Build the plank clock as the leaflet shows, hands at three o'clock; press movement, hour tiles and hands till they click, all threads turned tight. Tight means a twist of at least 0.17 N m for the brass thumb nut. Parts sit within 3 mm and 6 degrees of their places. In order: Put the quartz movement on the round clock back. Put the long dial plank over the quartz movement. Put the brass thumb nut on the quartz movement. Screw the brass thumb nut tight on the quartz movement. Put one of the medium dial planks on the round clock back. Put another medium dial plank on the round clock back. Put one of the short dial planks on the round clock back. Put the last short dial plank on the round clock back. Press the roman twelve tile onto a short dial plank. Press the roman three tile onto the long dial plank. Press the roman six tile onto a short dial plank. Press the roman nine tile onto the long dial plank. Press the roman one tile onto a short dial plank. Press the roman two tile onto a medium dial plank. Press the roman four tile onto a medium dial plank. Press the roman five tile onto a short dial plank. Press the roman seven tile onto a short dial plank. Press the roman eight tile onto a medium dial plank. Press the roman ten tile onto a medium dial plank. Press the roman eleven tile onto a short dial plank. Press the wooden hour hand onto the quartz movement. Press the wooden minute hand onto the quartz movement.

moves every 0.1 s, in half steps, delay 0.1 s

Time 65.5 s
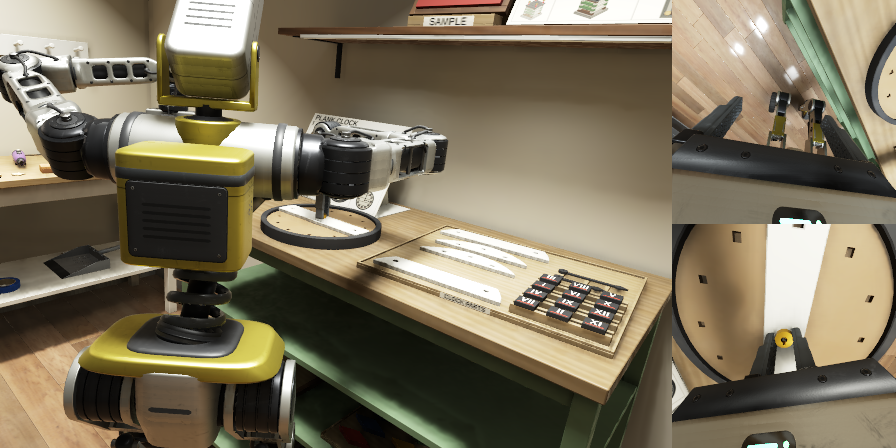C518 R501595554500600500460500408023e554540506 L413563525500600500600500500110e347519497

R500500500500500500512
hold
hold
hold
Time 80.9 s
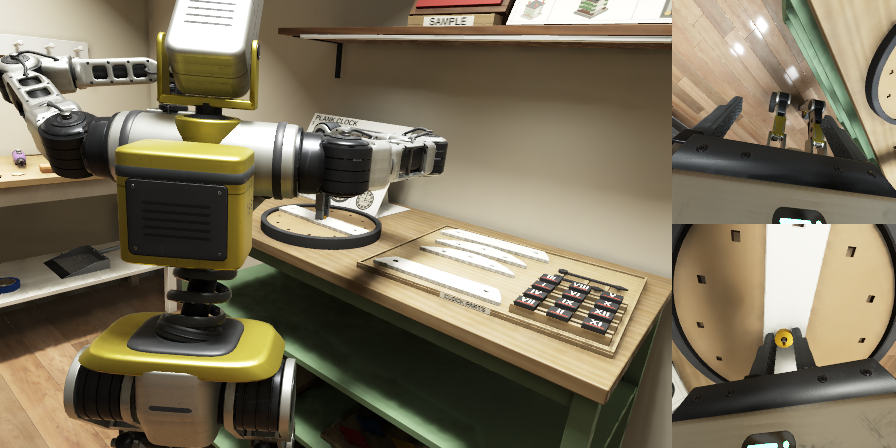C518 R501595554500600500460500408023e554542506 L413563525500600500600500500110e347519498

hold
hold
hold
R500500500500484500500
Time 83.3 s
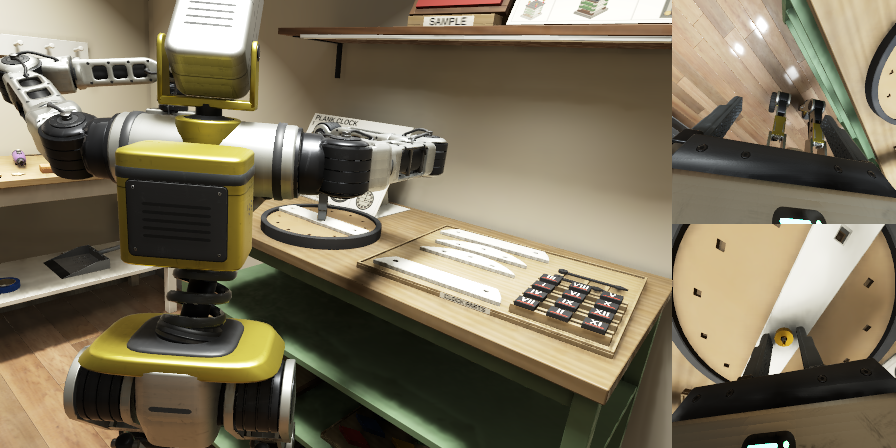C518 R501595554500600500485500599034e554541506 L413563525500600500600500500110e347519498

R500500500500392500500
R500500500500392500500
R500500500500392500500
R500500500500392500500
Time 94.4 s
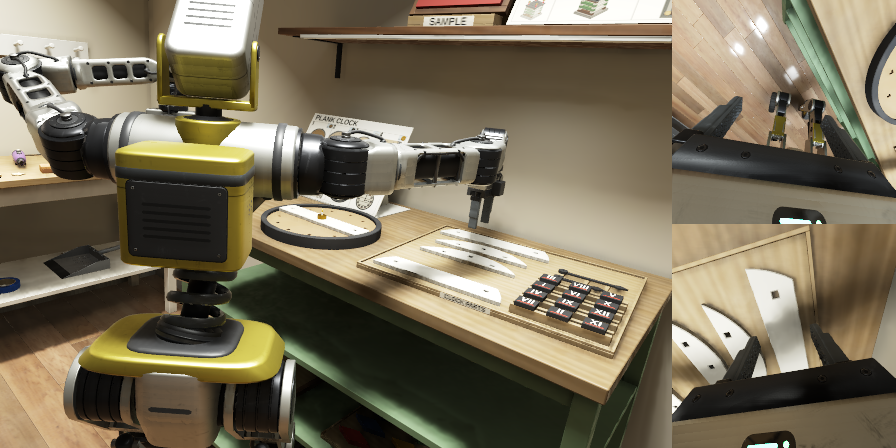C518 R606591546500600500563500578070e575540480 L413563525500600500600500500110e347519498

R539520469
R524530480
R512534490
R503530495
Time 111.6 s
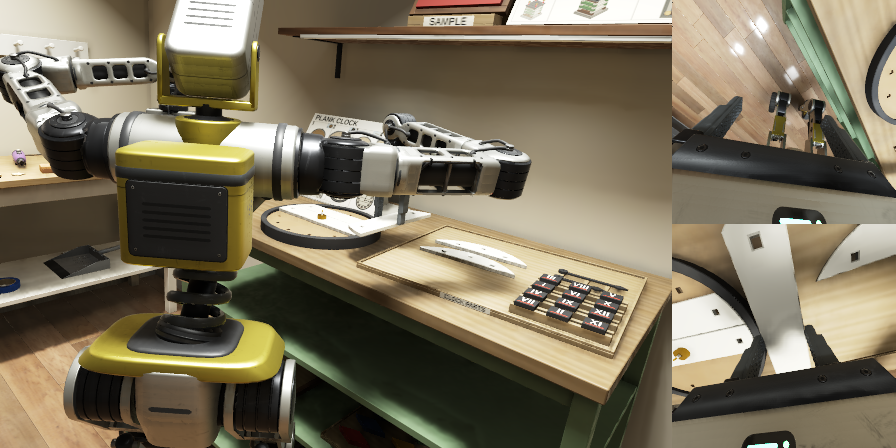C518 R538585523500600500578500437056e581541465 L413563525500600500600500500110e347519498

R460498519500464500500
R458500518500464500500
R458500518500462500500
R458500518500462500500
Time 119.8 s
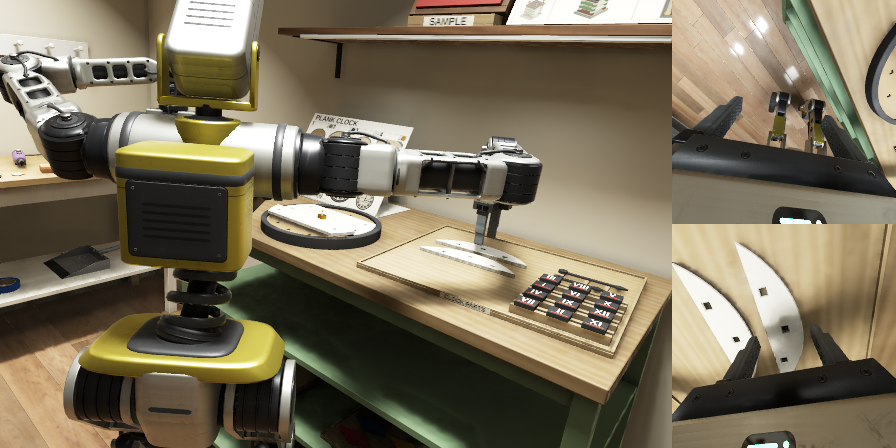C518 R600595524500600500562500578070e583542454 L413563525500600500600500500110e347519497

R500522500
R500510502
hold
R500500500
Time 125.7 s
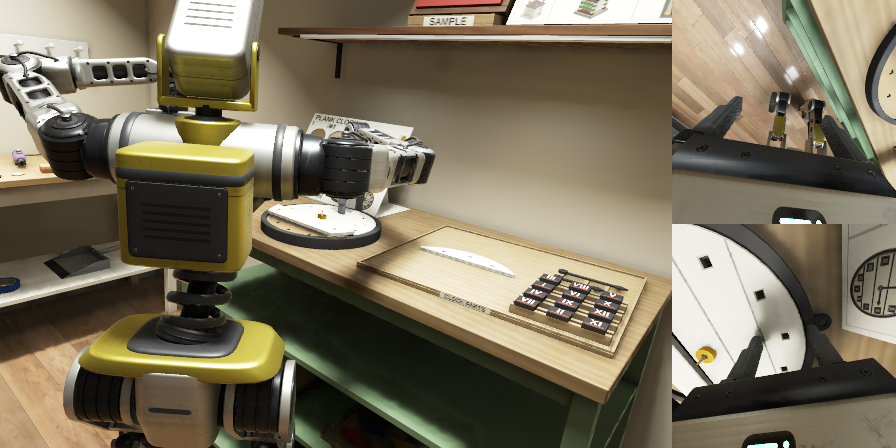C518 R520595576500600500569500573063e548547510 L413563525500600500600500500110e347519497

R518456481
R538452463500498500507
R558468442
R571490428500498500500
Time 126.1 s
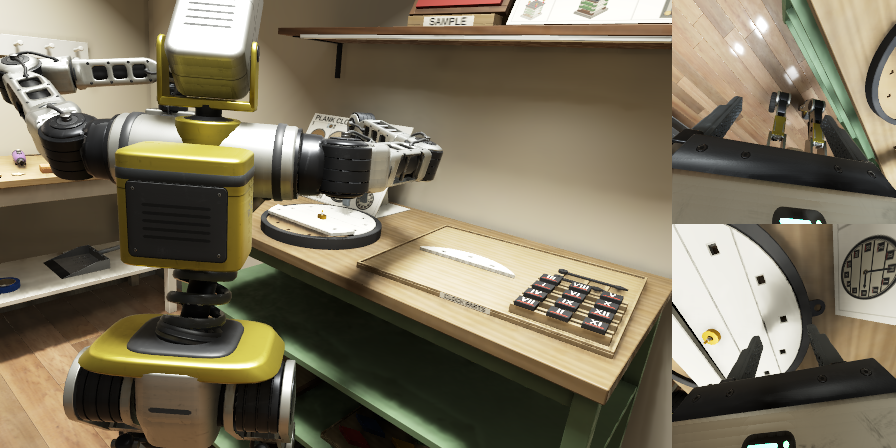C518 R525586570500600501568500573070e557544503 L413563525500600500600500500110e347519497

R579500422498498500500
R579500422
R577502421498496500500
R577502421
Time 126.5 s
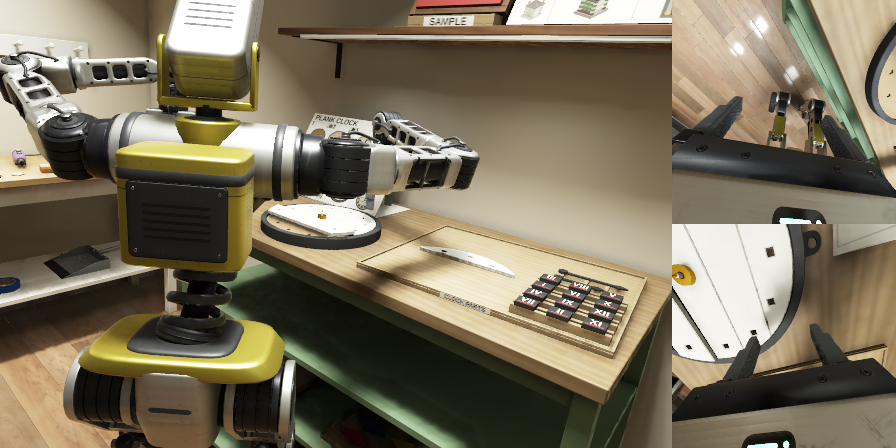C518 R542586554500600500567499574070e572545486 L413563525500600500600500500110e347519497

R579500422
R579500422500498502500
R577500421500496502500
R576500423498496500500
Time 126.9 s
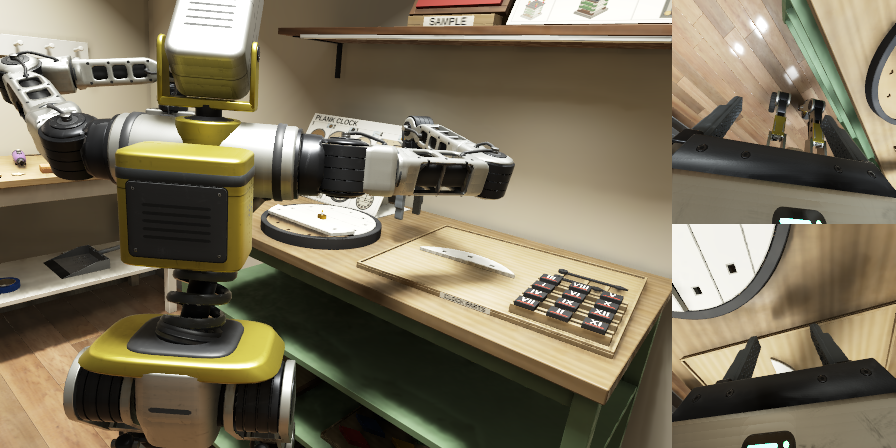C518 R559586537500600501565500576070e581543466 L413563525500600500600500500110e347519497

R576500423
R576498423500498500500
R576500423500498500500
R571500428498498500500
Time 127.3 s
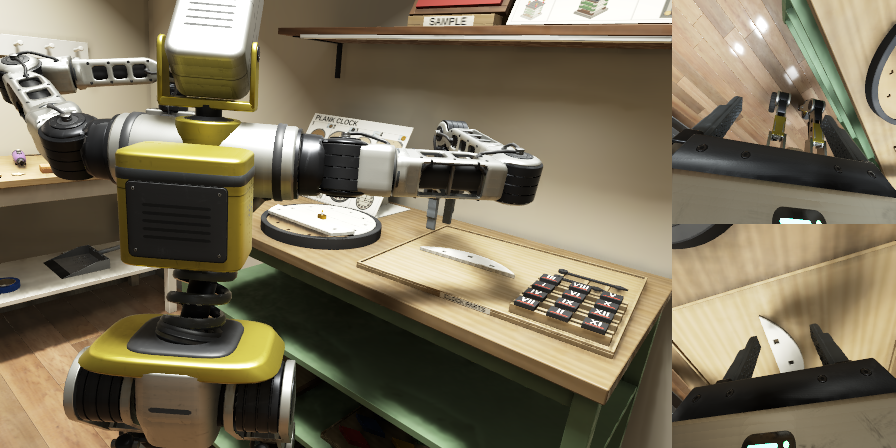C518 R575586520500600501564500577070e583540447 L413563525500600500600500500110e347519497

R561506441498498500500
R545512456500498500500
R526516472
R510518490
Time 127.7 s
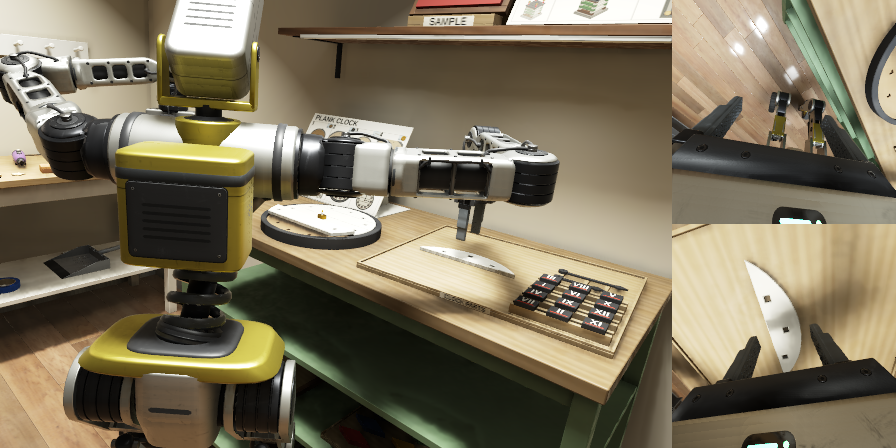C518 R587588509500600500563500578070e582538436 L413563525500600500600500500110e347519497

R502512498
hold
hold
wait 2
R500510500
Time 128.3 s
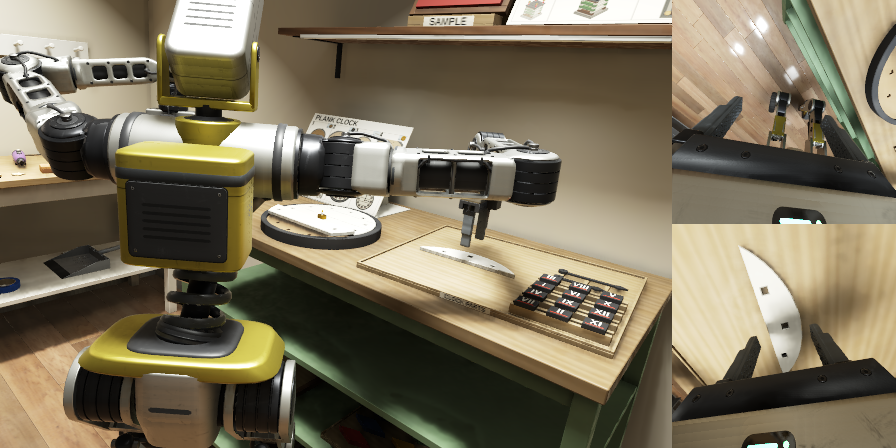C518 R588590508500600500563500578070e582537436 L413563525500600500600500500110e347519497

R500522500
R500534498
R500540500
R500532500
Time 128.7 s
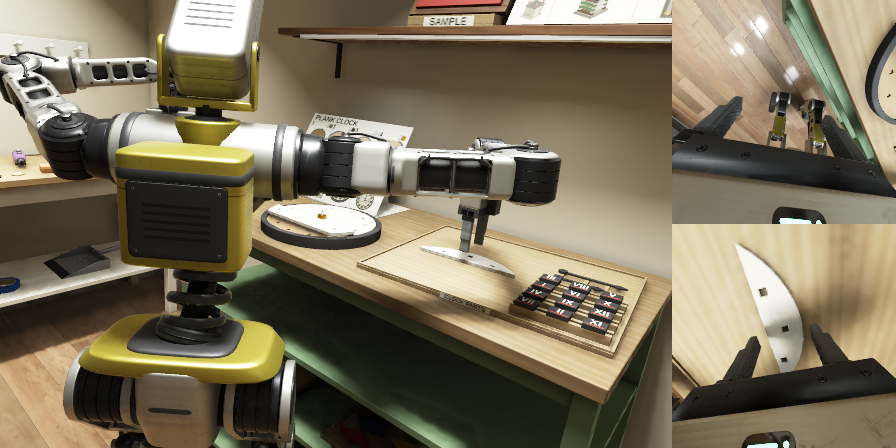C518 R588595508500600500563500578070e582537436 L413563525500600500600500500110e347519497

R500522500
R500510500
hold
hold
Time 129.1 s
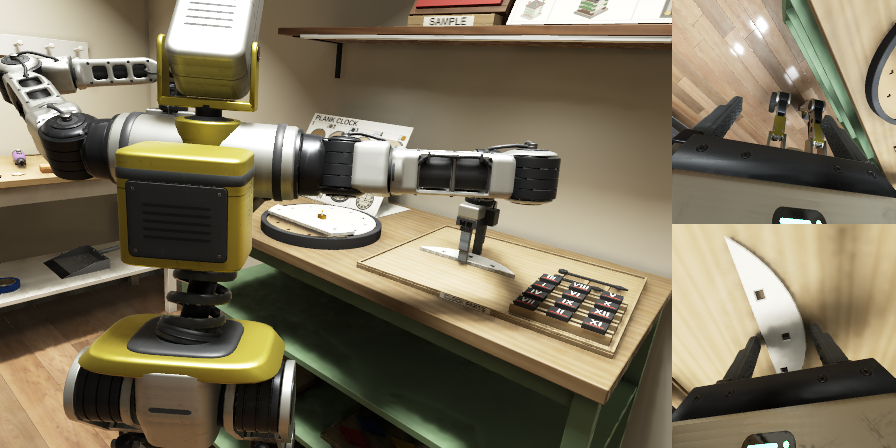C518 R588599508500600500563500578070e582537436 L413563525500600500600500500110e347519497

R500500500500500500460
R500500500500500500460
R500500500500500500460
R500500500500500500490
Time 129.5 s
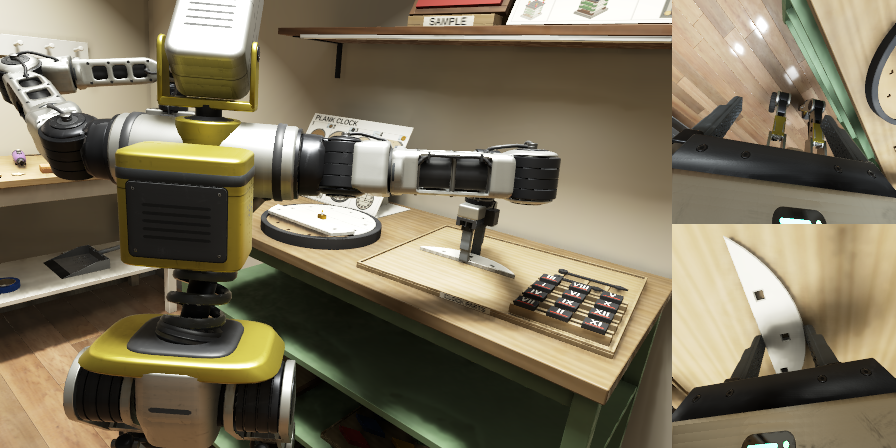C518 R588599508500600500563500578056e582537436 L413563525500600500600500500110e347519497

R500500500500500500490
R500500500500500500490
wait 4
R500486500
R498468500500498500500e501506496
R491442502500494500500e500508500
R485428505500486500500
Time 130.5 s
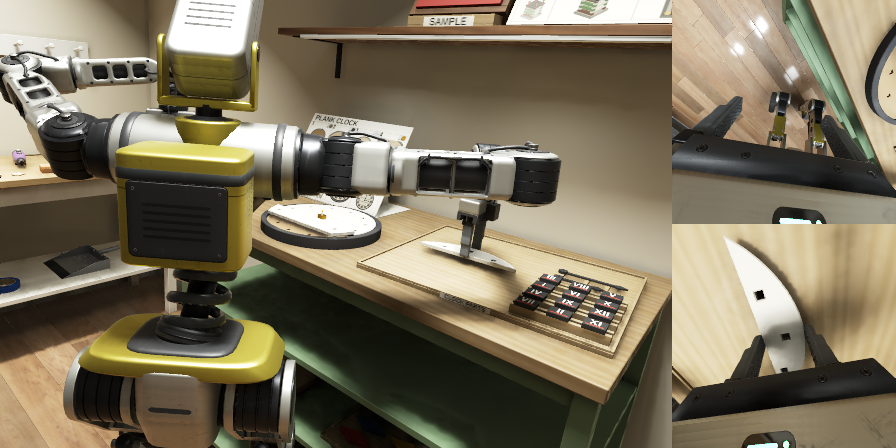C518 R587592508500600501561500579056e582538436 L413563525500600500600500500110e347519497

R470444506498476500500
R459470510498468500500
R455490511500464500500
R453498511500462500500
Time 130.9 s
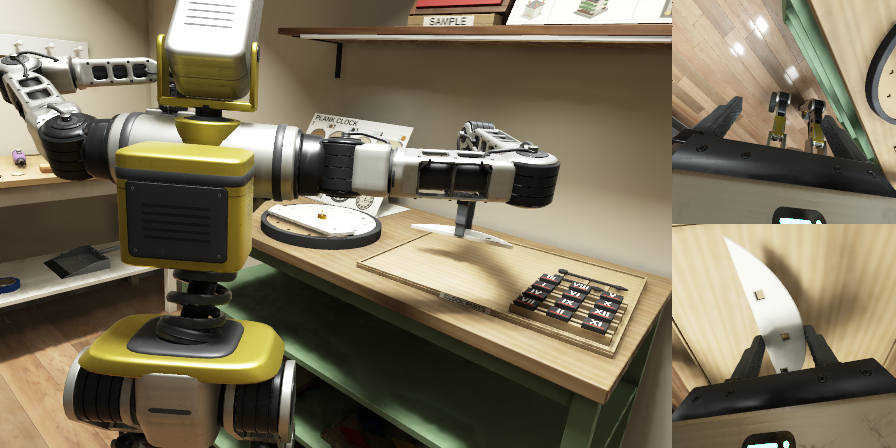C518 R579584510500600500542500591056e583539439 L413563525500600500600500500110e347519497

R453500511500462500500
R455500511500462502500
R455500511500464502500
R455500510500464500500
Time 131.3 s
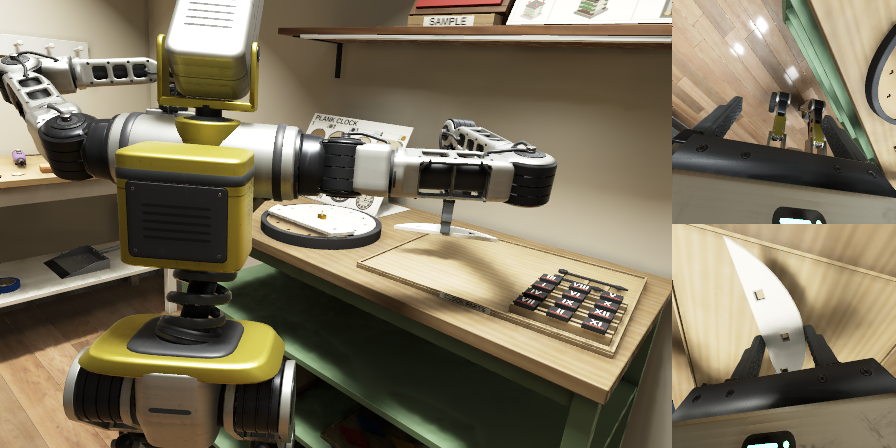C518 R570584512500600500516500599056e583539442 L413563525500600500600500500110e347519497

R455500511500462500500
R455500511500462500500
R453500511500462502500
R455500511500464502500
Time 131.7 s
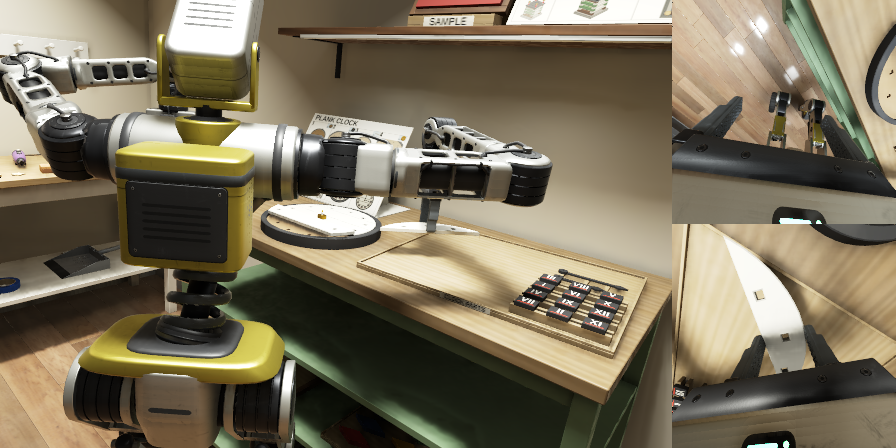C518 R560584515500600500487500599056e583540447 L413563525500600500600500500110e347519497

R455500511500464500500
R455500511500464500500
R455500510500462500500
R455500510500462500500
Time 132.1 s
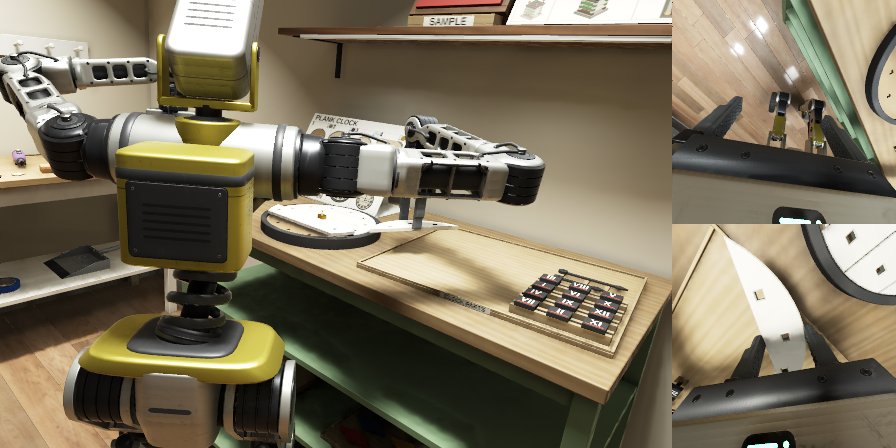C518 R550584517500600500460500592056e583541454 L413563525500600500600500500110e347519497

R453500511500462500500
R453500511500464500500
R455500511500464500500e495500536
R455500511500464500500e495500536
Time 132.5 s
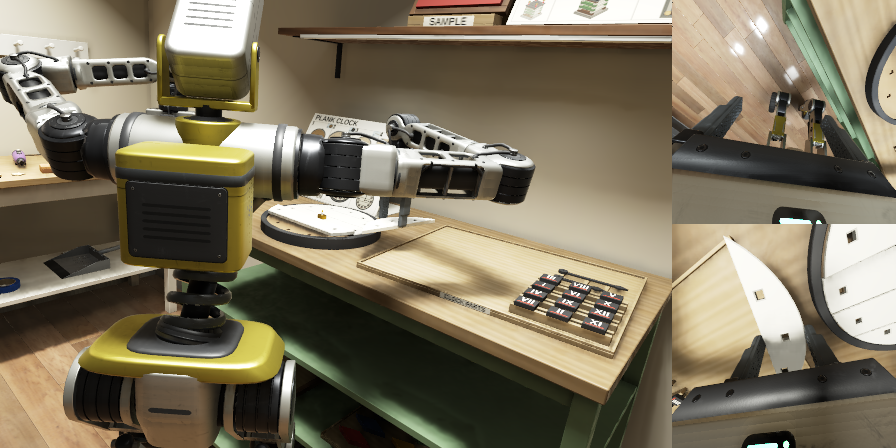C518 R540584519500600500437500577056e582542462 L413563525500600500600500500110e347519498

R455500511500462502500e493502537
R455500511500462502500e490504539
R455498511500464500500
R453498509500464500500
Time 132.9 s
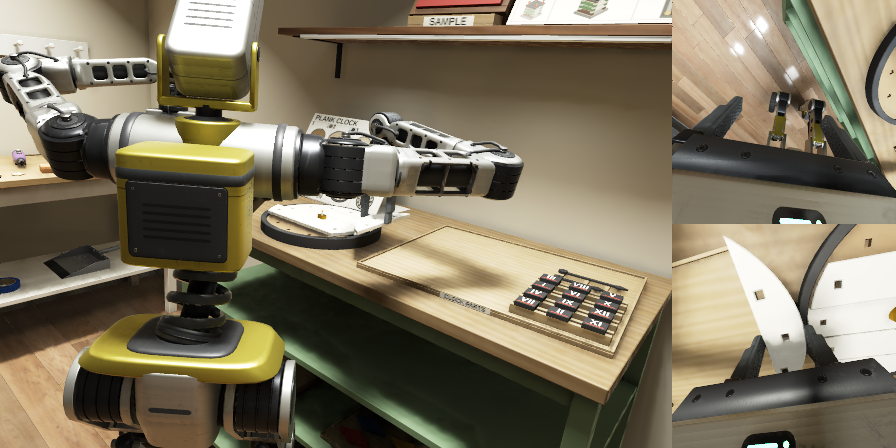C518 R530584522500600500418500557056e579543471 L413563525500600500600500500110e347519497

R453500509500462500500
R455502511500462500500
R455500511500464500500
R455500511500464500500
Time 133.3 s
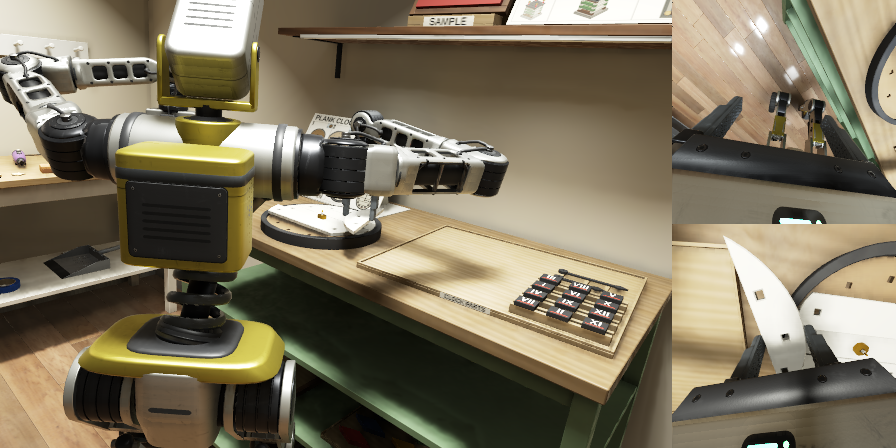C518 R520584524500600500405500532056e575544480 L413563525500600500600500500110e347519497

R455500511502462500500
R455500511502462502500
R455500511500464502500
R455500511500464500500
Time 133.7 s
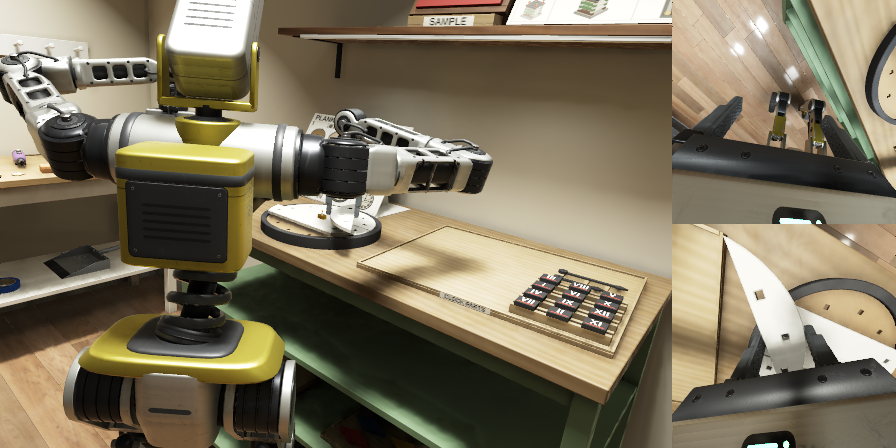C518 R511584526500600500400500504056e570545489 L413563525500600500600500500110e347519497

R453500509500462500500
R453500509500462500500
R455500511500464500500
R455500511500464500500
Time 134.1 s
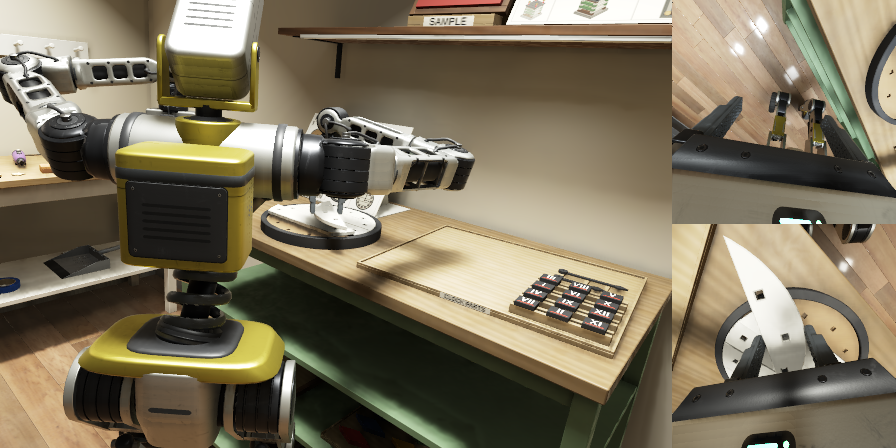C518 R501585529500600500403500476056e563546497 L413563525500600500600500500110e347519497

R455498511502462500500
R455498511502462500500
R455500511500464500500
R455500511500464500500e461494531
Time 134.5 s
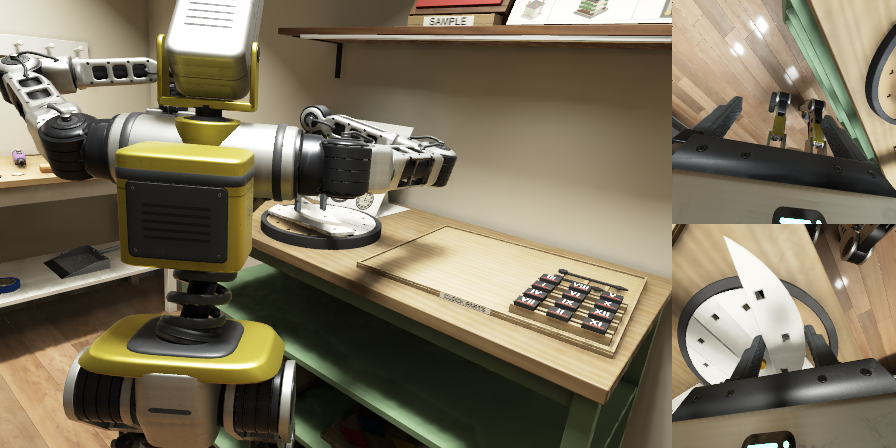C518 R490584531500600500415500447056e556546504 L413563525500600500600500500110e347519497

R455500510500464500500e464490528
R458504508500466500500e467486524
R466518508500472502500e474488517
R476534506502480502500e488500508
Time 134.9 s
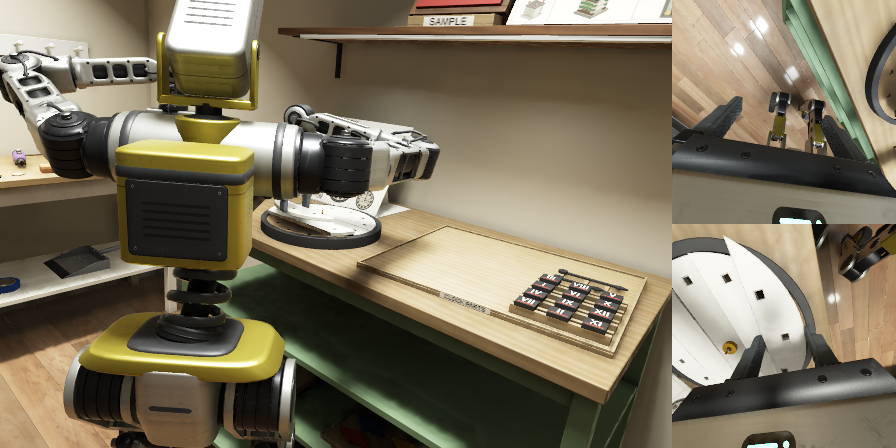C518 R482586533500600500428500431056e549543509 L413564525500600500600500500110e347519498

R489534504502490500500
R496524501500496500500
R498512500
hold
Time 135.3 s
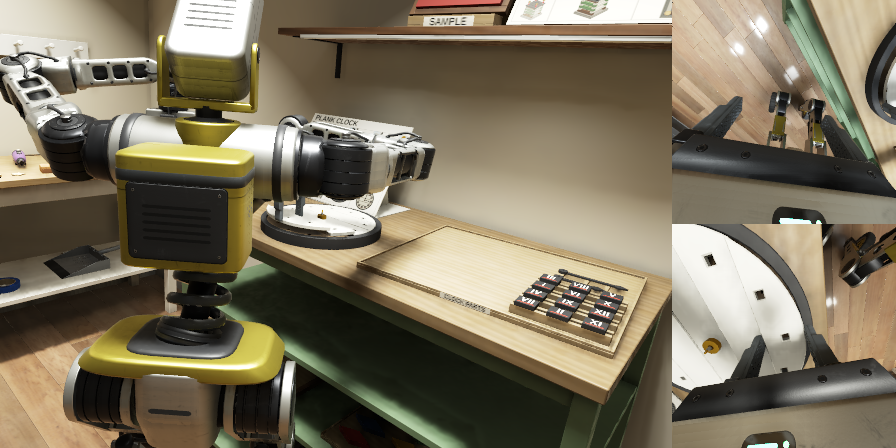C518 R480592533500600500432500427056e548545510 L413563525500600500600500500110e347520497

hold
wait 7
R502508498
R504518499
R502520498
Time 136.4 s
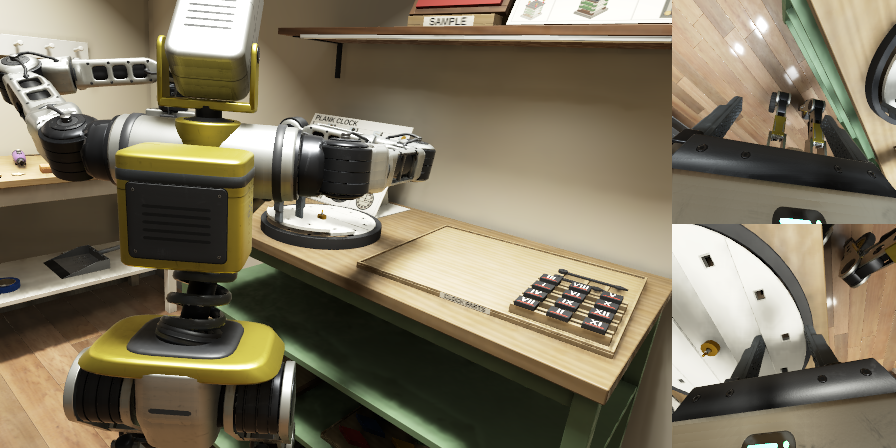C518 R481593533500600500432500427056e549546509 L413563525500600500600500500110e347520497

R500516500500500500510
R500510500500500500507
hold
R500500500
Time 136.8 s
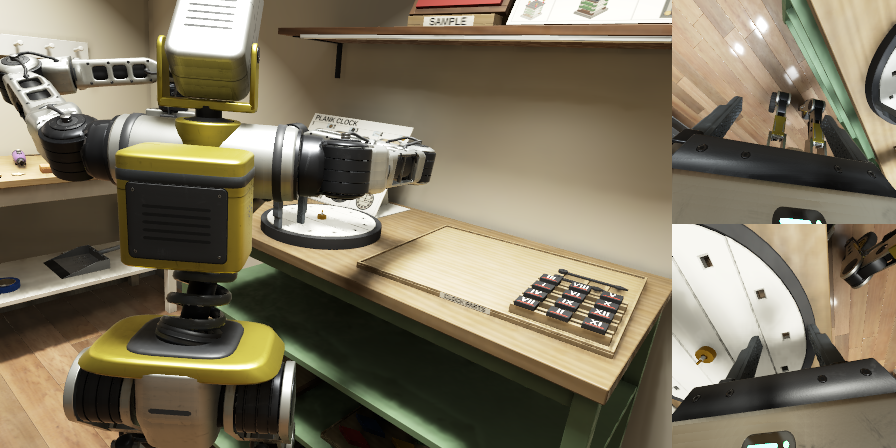C518 R481596533500600500431500427063e549547509 L413563525500600500600500500110e347520497

hold
hold
R500486500
R502470498500502500484
R512456492500512500500
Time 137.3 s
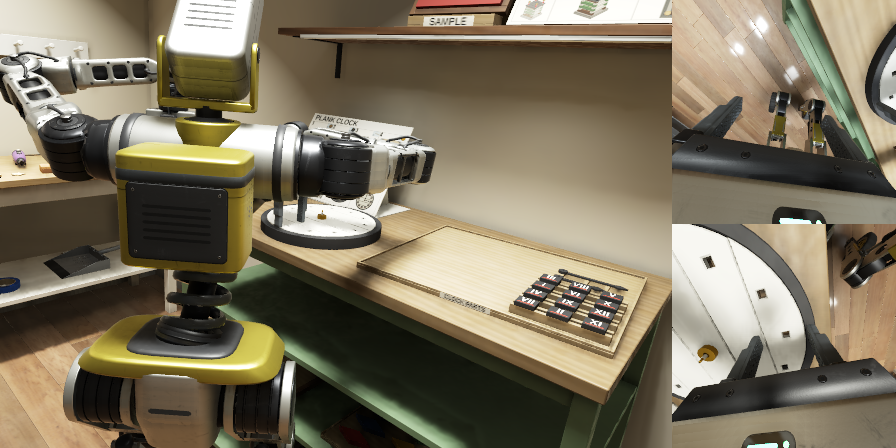C518 R481593533500600500431500428057e549546509 L413563525500600500600500500110e347520497

R525454487500522500500
R536470481500530500500
R542488476500536500500
R544498474500538500500
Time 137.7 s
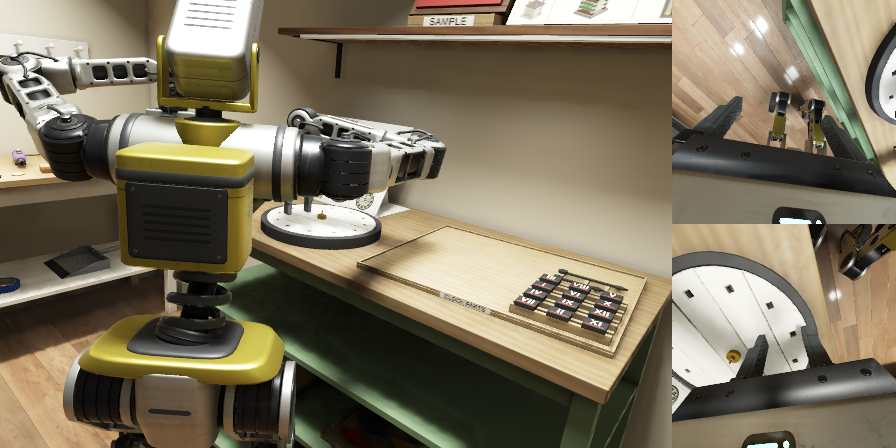C518 R489586528500600500415500447047e555543505 L413563525500600500600500500110e347520497

R544500474500538500500
R545502476498538500500
R545500476498538500500
R544500474500538500500
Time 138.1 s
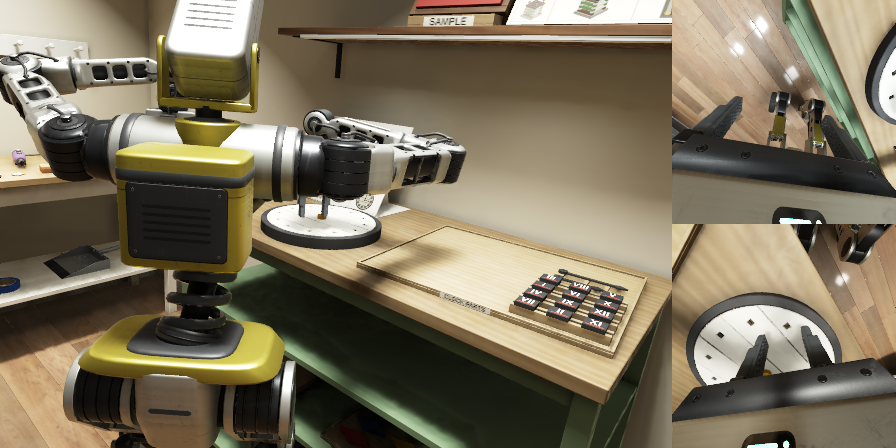C518 R499586523500600500404500473047e564543497 L413563525500600500600500500110e347520497

R544500474500538500500
R544500474498538500500
R544500474498538500500
R546500474500538500500
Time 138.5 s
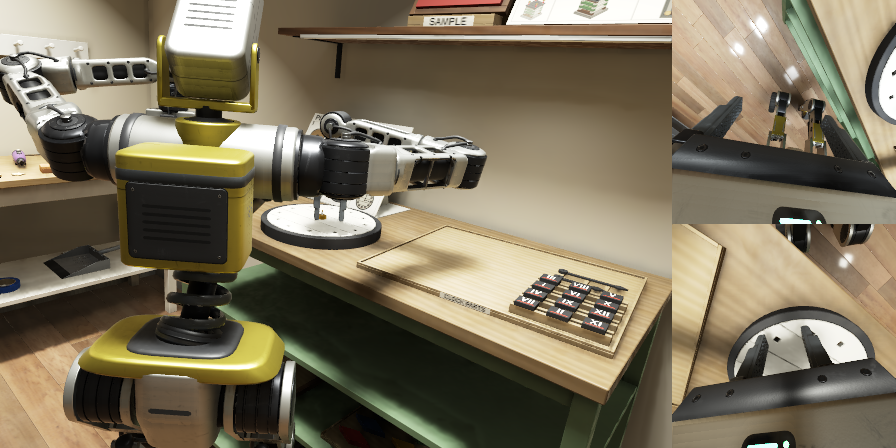C518 R507586518500600500400500498047e571543487 L413563525500600500600500500110e347520497

R546500474500538500500
R543500476500536500500
R543500476498536498500
R544500474498538498500
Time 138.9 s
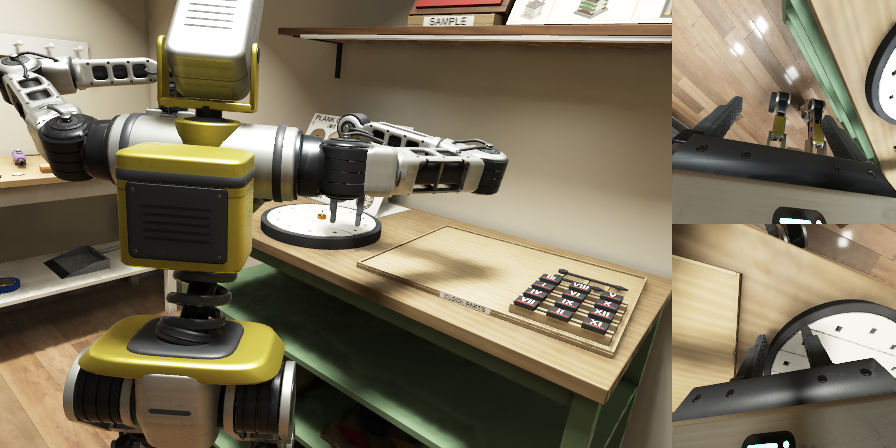C518 R518586512500600500404500529047e577543475 L413563525500600500600500500110e347520497

R546500474500538500500
R546500474500538500500
R544500474500538500500
R543500476500538500500
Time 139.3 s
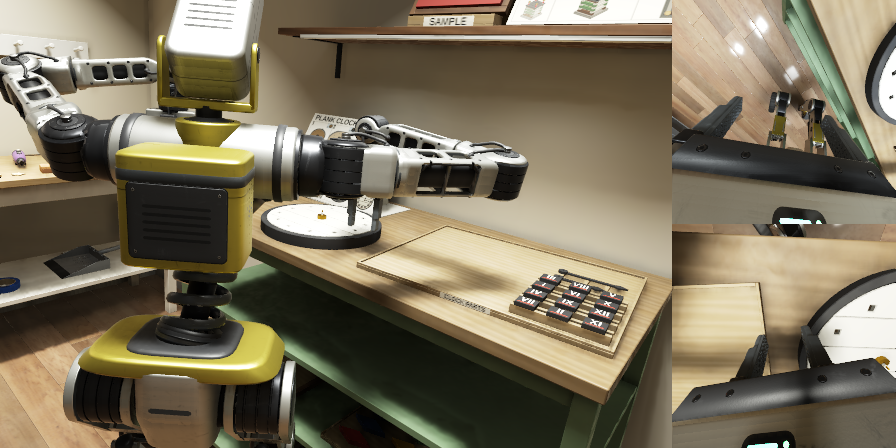C518 R527586507500600500415500552047e582542462 L413563525500600500600500500110e347520497

R543500476500538500500
R544500474500538500500
R544500474500538500500
R546500474498538500500
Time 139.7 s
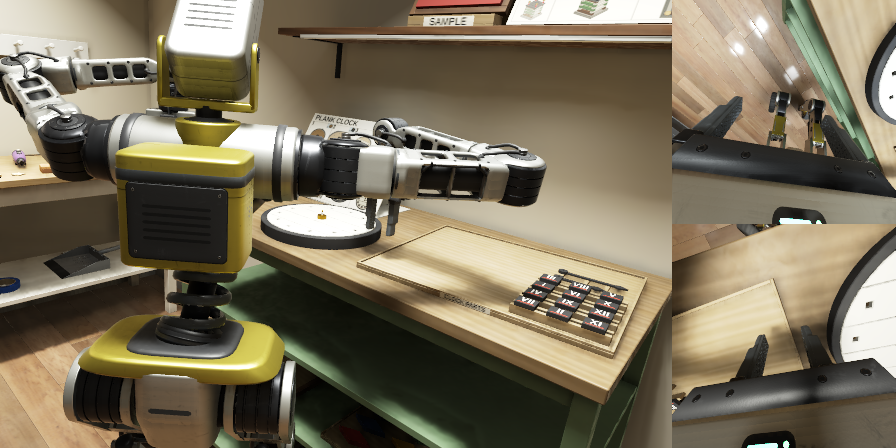C518 R537586501500600500436500576047e583541448 L413563525500600500600500500110e347520497

R545500476498538500500
R545500476500538500500
R544500474500538498500
R544500474500538498500
